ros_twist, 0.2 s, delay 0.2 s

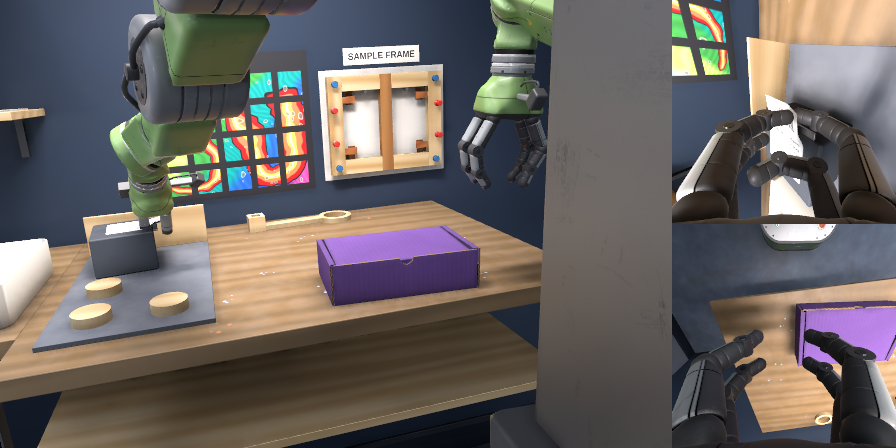R 488 -149 170, 7 7 -100, 0 100 7, 44, tips 19 -30 147, 18 30 147, -18 30 147, -18 -30 146. L 756 413 100, 77 16 -61, -60 -12 -79, 0, tips 18 16 142, 18 2 135, -18 -25 146, -18 -22 97. Base. Camera -234 226 320, 95 -16 -26, -18 -98 -6

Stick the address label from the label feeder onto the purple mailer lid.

right_twist: {linear: {x: 0.000, y: 0.000, z: 0.000}, angular: {x: 0.00, y: 0.00, z: 0.00}}
right_gripper: {position: 0.044}
right_thumb: {thumb_x: 0.000, thumb_y: 0.000, thumb_z: 0.000}
right_index: {index_x: 0.000, index_y: 0.000, index_z: 0.000}
right_middle: {middle_x: 0.000, middle_y: 0.000, middle_z: 0.000}
right_ring: {ring_x: 0.000, ring_y: 0.000, ring_z: 0.000}
left_twist: {linear: {x: -0.001, y: 0.010, z: 0.029}, angular: {x: 0.00, y: 0.00, z: 0.00}}
left_gripper: {position: 0.000}
left_thumb: {thumb_x: 0.005, thumb_y: -0.022, thumb_z: -0.006}
left_index: {index_x: 0.000, index_y: 0.000, index_z: 0.000}
left_middle: {middle_x: 0.000, middle_y: 0.000, middle_z: 0.000}
left_ring: {ring_x: 0.000, ring_y: 0.000, ring_z: 0.000}
cmd_vel: {linear: {x: 0.000, y: 0.000}, angular: {z: 0.00}}
